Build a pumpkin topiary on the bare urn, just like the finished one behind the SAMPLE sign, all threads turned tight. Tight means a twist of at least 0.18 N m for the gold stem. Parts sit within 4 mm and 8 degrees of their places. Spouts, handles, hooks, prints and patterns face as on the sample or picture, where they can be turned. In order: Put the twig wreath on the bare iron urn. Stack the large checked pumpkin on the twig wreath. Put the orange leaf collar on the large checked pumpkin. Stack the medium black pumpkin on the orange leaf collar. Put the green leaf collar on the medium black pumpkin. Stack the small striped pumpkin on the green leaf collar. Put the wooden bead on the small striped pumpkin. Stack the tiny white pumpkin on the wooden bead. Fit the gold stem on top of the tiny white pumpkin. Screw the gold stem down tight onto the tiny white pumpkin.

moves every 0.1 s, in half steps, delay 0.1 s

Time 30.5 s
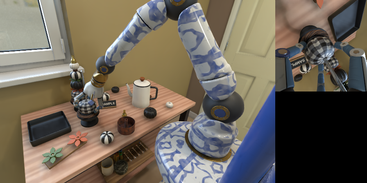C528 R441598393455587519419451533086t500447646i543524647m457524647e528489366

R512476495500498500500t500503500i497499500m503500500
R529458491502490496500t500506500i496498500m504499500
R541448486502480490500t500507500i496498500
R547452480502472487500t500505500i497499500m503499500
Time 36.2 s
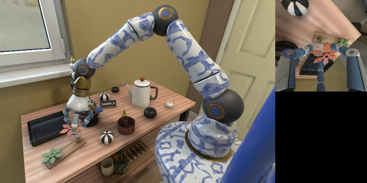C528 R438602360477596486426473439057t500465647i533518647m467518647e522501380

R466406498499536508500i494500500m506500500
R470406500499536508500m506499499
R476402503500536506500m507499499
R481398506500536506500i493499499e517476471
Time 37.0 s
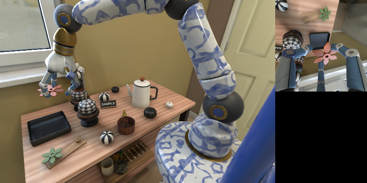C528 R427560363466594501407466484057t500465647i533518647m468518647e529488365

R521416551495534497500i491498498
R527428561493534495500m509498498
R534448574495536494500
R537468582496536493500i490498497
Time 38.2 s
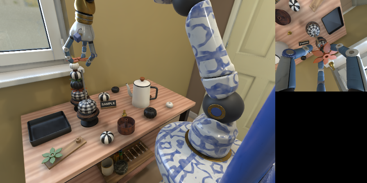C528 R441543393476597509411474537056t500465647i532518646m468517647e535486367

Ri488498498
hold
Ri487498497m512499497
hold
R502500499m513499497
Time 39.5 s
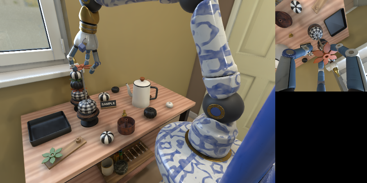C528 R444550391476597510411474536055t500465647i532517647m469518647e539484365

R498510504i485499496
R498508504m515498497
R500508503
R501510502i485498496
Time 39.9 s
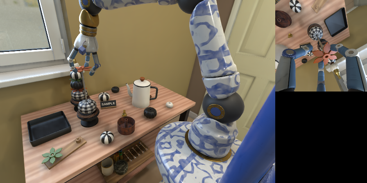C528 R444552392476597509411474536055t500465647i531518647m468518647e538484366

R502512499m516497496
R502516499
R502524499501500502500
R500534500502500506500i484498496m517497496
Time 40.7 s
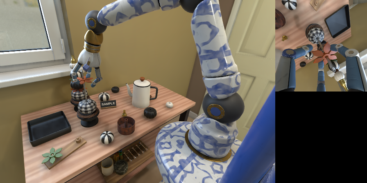C528 R444568392469594513413467536055t500465647i531518647m468518647e539484365

R500578500i484498495
R501576502m518497495
R500574500
R500566500e476518518
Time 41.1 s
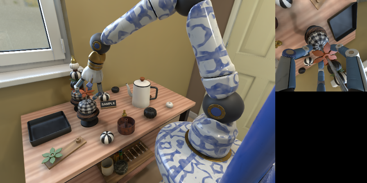C528 R444584392467593513414464535055t500465647i531518646m469518647e536486368

R502548499e483514515
R502530499i483498496m518497495
hold
R500502500
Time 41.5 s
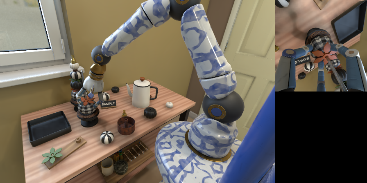C528 R444594391467593513413464535055t500465647i531518646m469518647e532489370

hold
Rm519497495
Rt500497500i485499496m516498495
R503500500t500491500i490502497m511502496
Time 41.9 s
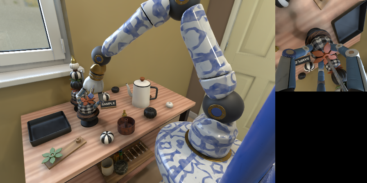C528 R444593391467593513413464535055t500465647i531518647m469518647e532489370

R504502499t500487500i496506498m505505498
R504502499i498506498m502506498
R506502498i499505499m500505499
Ri501504499m499504499
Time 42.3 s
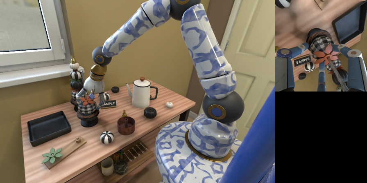C528 R445594391467593513414464535069t500452647i533523645m468523645e532489370

R504502499t500499500i502504500m498504500
Ri503504500m497503500
R502498499i504503501m496503501
R502486499i504503501m496503501
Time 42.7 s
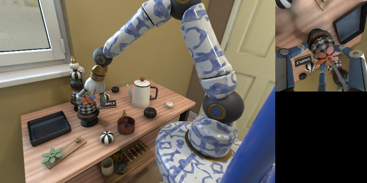C528 R446594391467593513414464535075t500451647i535528645m465527645e532489370

R506472498500502500500t500499500i506497501m494499501
R519458497499510498500t500497500i508497501m492498501
R533450495496520495500
R543460497495530494500
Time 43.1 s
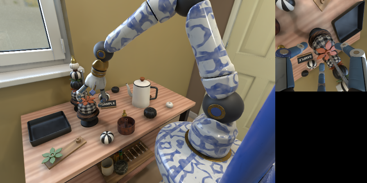C528 R448588390468594514415465540084t500450647i543526647m457526647e535486368

R545478500493534492500
R545490503493538492500
R545498506493538492500
R548506509495538494500
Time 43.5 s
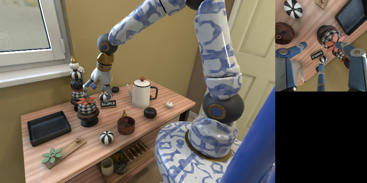C528 R458583391476596517427471562087t500448647i545526647m455526647e541482362

R546510510496538493500
R545514511498538494500
R543516513498538494500
R544518514500538494500
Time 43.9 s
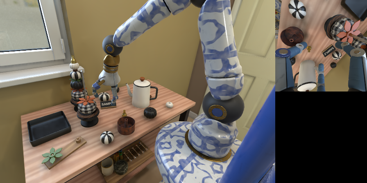C528 R468586393485597520446475581087t500448647i545526647m455526647e543481359

R543520513500538494500
R543520513500536494500
R542520514502536496500
R543520513503538495500
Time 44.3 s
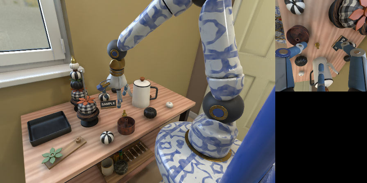C528 R478590396495597523470477592087t500448647i545526647m455526647e543481358

R543520513503538495500
R545518511505538496500
R543518510506538498500
R543518510506538498500
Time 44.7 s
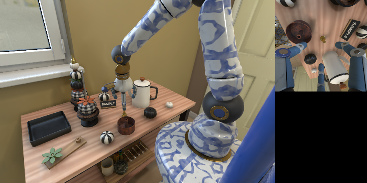C528 R488594398504597526496475597087t500448647i545526647m455526647e542481357

R543516510506536498500
R545516509509536498500
R546514507509536498500
R546516507509538498500
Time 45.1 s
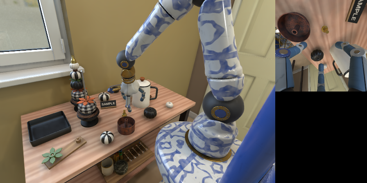C528 R498598400513595528522469593087t500448647i545526647m455526647e542481357

R546514507511538498500
R546516507511536498500
R546516507511534498500
R546518507511534498500
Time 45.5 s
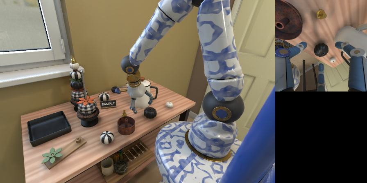C528 R508601402522593531545462581087t500448647i545526647m455526647e541481356

R545520506511530498500
R538520507508522501500
R528518507506512500500
R515512505
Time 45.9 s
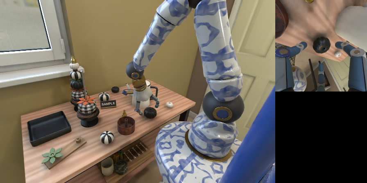C528 R517605403528590532560457568087t500448647i545526647m455526647e539482357

hold
hold
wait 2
R505508503
R508516506500502500500
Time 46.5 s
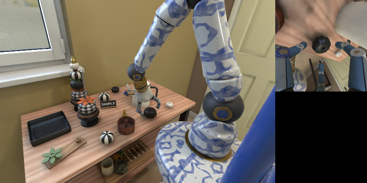C528 R518606403529590533560456567087t500448647i545526647m455526647e538482357

R511526512
R513534515e480516523
R513536515
R511534512
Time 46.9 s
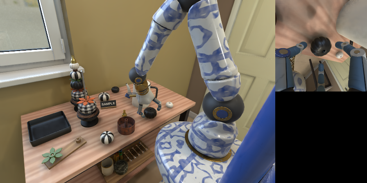C528 R520611406530590532561456566087t500448647i545526647m455526647e534484360

R508526509
R507518508t500503500i498499500m502499500
R505512503t500502500
R501508502t500507499i492495499m508495499
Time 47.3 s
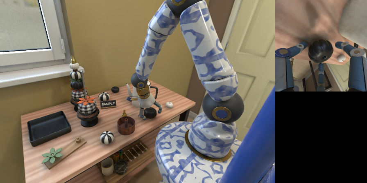C528 R522617408530590532561456566086t500449647i545526647m456526647e530488364

R500506500t500504500i497498500m503498500
Rt500504500i496498500m504498500
Rt500505500i493496499m507496499
R503502500t500510498i486492497m514492497
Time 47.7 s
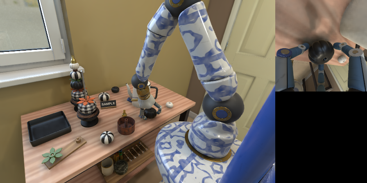C528 R522618408529590532561457567074t500456646i540523647m460523647e529488364

Rt500514497i481489495m519489495
Rt500515497i480489495m520489495
Rm519489495
Ri481489495
hold
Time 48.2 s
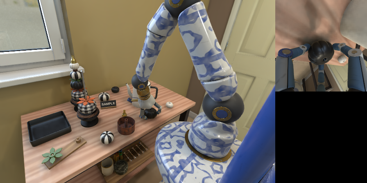C528 R522619408529590532561456567068t500459646i537521646m464521646e529488364

hold
R497488500500498500500
R493472501500496500500
R474452504497488503500
R454438508493478504500
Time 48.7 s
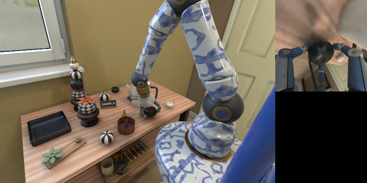C528 R521615408528590533559457568068t500458646i537521646m464521646e531487363

R441434512491470505500
R437438513492466507500
R437442516492464507500
R439444519492464507500
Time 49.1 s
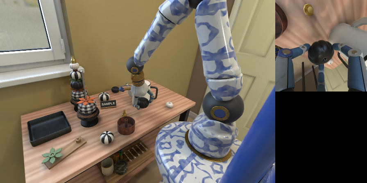C528 R508601410517593533544463582068t500458646i537521646m464521646e541482360

R441442520495462507500
R441440520497462508500
R442440522498462507500
R442438525498462507500
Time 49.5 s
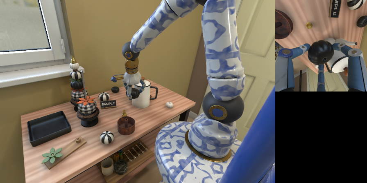C528 R495589415503595532521468592068t500458646i537521646m464521646e546480359

R442436525500462506500
R445434522500462506500
R446432521501460504500
R446432521501460504500
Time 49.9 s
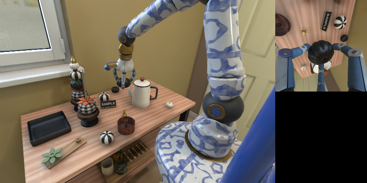C528 R482575420491595530496469595068t500458646i537521646m464521646e548480359

R448432519503462503500
R448430517503462503500
R450426512504462505500
R448426508505462503500
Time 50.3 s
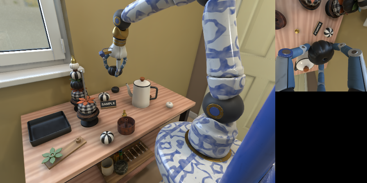C528 R471560424481594528470468590068t500458646i537521646m464521646e548480361

R450424501505462503500
R449426494505462503500
R450428483507462502500
R449432470507462502500
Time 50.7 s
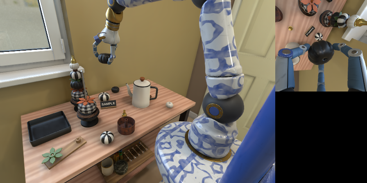C528 R460544423472593524447464577068t500458646i537521646m464521646e546481364

R452440454507462502500
R454450445507464502500
R456464432508464501500
R460478424508464501500
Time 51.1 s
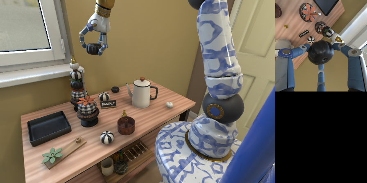C528 R449532413465591521428460557068t500458646i537521646m464521646e544482364

R464494423507466502500
R469508426507470502500
R478514445504480502500
R488512465503490500500
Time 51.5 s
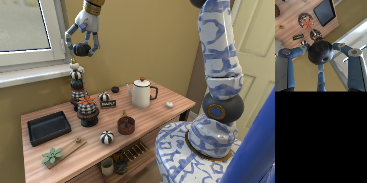C528 R441532397460590517418457536068t500458646i537521646m464521646e543481360

R495508486m518488495
R499504496
R500502500498500501500
hold
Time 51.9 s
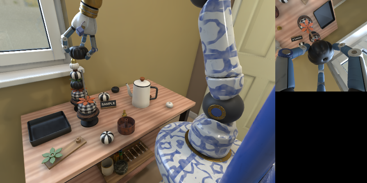C528 R440534394460590517417456534068t500458646i537521646m463521646e543481359

hold
R503512497
R503526495
R503536495
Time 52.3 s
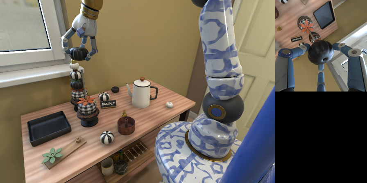C528 R440536394459590516417456534068t500458646i537521646m463521646e543481359

R502540496
R502534499
R502524499
R502516499
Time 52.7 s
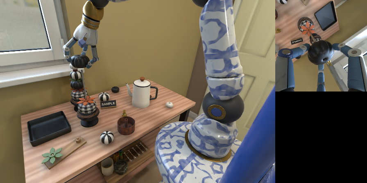C528 R441543393459590516417456534068t500458646i537521646m463521646e544481359

R500512500
R500510500
R500512500
R500514500e499502508
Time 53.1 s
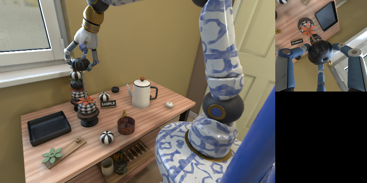C528 R441546393459590516417456534068t500458646i537521646m463521646e544481359

R500516500
R501520502
R502528499501500502500
R500546500503500503500
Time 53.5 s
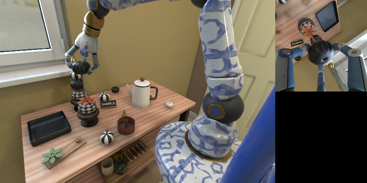C528 R441550393459590516417456534068t500458646i537521646m463521646e544481360

R501562502501500504500
R502572499502500506500
R502574499502500506500
R500574500
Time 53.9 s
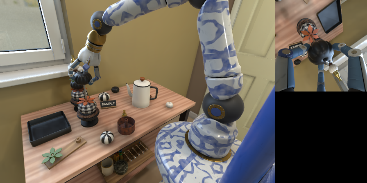C528 R441564393456588518418452533068t500458646i536521646m463521646e543481361

R501572502
R500568500
R501562502
R500544500
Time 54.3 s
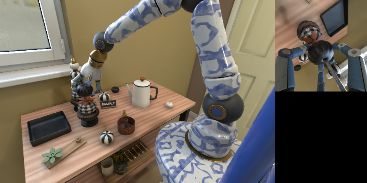C528 R441579393456588518419452533068t500458646i536521646m463520646e538484363

R500528500
R500512500
hold
hold
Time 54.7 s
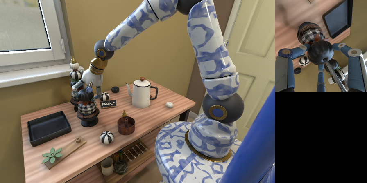C528 R441584393456588518419452533068t500458646i536521646m463521646e535485364

R500498500t500511498i486491497m514492497
R500496500t500504499i495497499m505497499
R501494502t500499500i501500500m499500500
Rt500499500i501501500m499501500
R500496500t500499500i501501500m499501500
R500496500t500498500i501501500m498501500
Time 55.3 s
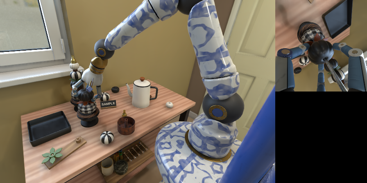C528 R441583393455588518419452533072t500456646i538522646m462522646e536485364

R504488499t500495500i504503500m495503500
R512478495t500499500i501500500m499500500
R526462485500498500500t500501500i499500500
R540452473500496497500m502499500
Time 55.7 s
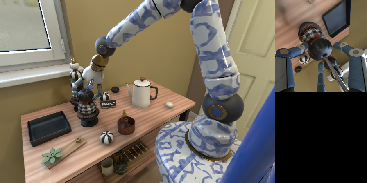C528 R443580392455588518419452533077t500453646i540523646m459523646e538484363

R547462451499492493500
R544480429499488490500
R525504417499486490500
R504524408498486489500
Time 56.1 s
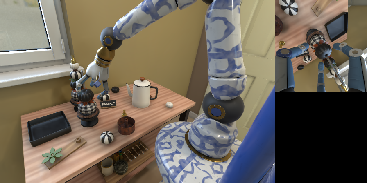C528 R452573380458589515415455527075t500454646i539523646m461522646e547479356

R483538411496486490500
R472544413498486491500
R463548418498486491500
R458550422498486491500
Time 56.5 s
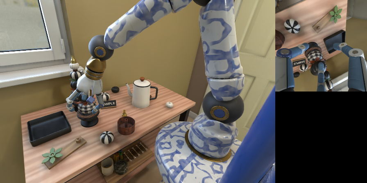C528 R448582362463592510410462519074t500454646i539523646m461522646e542480354

R455556428498486491500
R455558433496486493500
R454562436496486493500
R456564440498486494500
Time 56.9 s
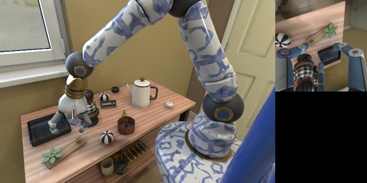C528 R438594346469595505406468510074t500454646i539523646m461522646e526487355

R462566451498486494500e433550503
R468564464497490497500e443548505
R479548479499494498500
R489530488
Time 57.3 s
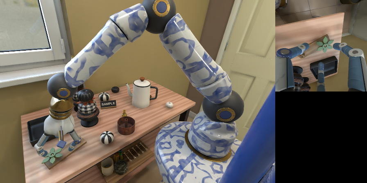C528 R430608337473596501404473502074t500454646i539523646m461522646e512498355

R496512495498498501500
R500504500
hold
hold
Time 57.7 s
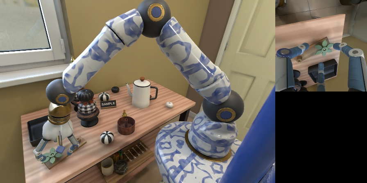C528 R429611336472596500404472501074t500454646i539523646m461522646e509501355

hold
R500508500
R500518500
R501528502
R501534502500498500500
